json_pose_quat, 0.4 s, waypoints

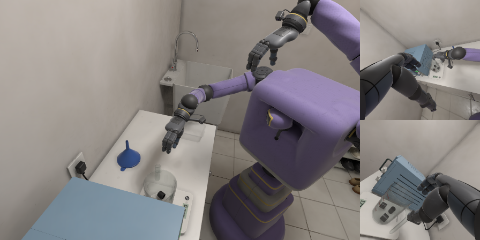R 683 -128 235, 43 25 -87, 74 44 50, 58, tips 17 3 105, 26 77 106, 7 77 106. L 411 -50 555, 0 0 -100, -100 0 0, 83, tips 17 11 104, 26 -92 107, 7 -92 107. Camera 965 315 775, -45 -65 -61, -85 52 8
{"right": {"position": [0.683, -0.128, 0.235], "rotation": [0.129, 0.478, 0.840, 0.223], "gripper": 0.058, "thumb": [0.017, 0.003, 0.105], "index": [0.026, 0.077, 0.106], "middle": [0.007, 0.077, 0.106]}, "left": {"position": [0.411, -0.050, 0.555], "rotation": [0.000, 0.707, -0.707, -0.001], "gripper": 0.083, "thumb": [0.017, 0.011, 0.104], "index": [0.026, -0.092, 0.107], "middle": [0.007, -0.092, 0.107]}}

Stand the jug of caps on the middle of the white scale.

{"right": {"position": [0.679, -0.135, 0.239], "rotation": [0.129, 0.478, 0.840, 0.222], "middle": [0.007, 0.077, 0.107]}}
